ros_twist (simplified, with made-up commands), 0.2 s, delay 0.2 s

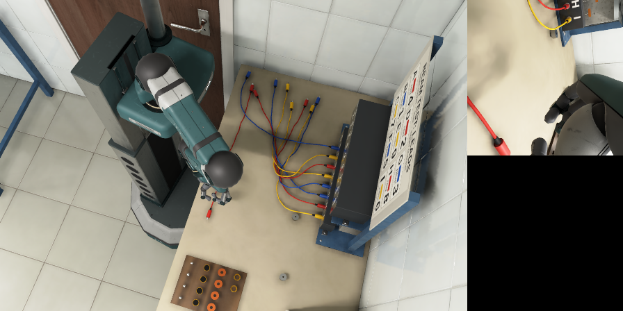R 298 -146 889, 9 -58 -81, 99 17 -1, 13, tips 17 27 106, 17 67 107, 6 43 74. Base. Camera 575 -499 2420, -18 33 -93, 88 47 -1

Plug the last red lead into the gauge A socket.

twist: {linear: {x: -0.005, y: -0.021, z: -0.020}, angular: {x: 0.02, y: -0.01, z: -0.08}}
gripper: {position: 0.013}
thumb: {thumb_x: 0.000, thumb_y: 0.000, thumb_z: 0.000}
index: {index_x: 0.000, index_y: 0.000, index_z: 0.000}
middle: {middle_x: 0.000, middle_y: 0.000, middle_z: 0.000}
cmd_vel: {linear: {x: 0.000, y: 0.000}, angular: {z: 0.00}}
